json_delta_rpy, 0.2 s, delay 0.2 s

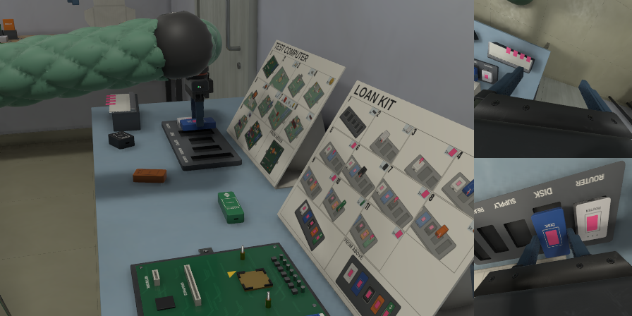R 783 60 52, 0 -1 -100, 15 99 -1, 53. L 532 519 358, 0 0 -100, 0 100 0, 110. Camera 323 -1234 466, 38 85 -36, 91 -41 0

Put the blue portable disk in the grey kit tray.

{"right": {"position": {"x": 0.0, "y": 0.1, "z": -6.9}, "grip": 0.40}}
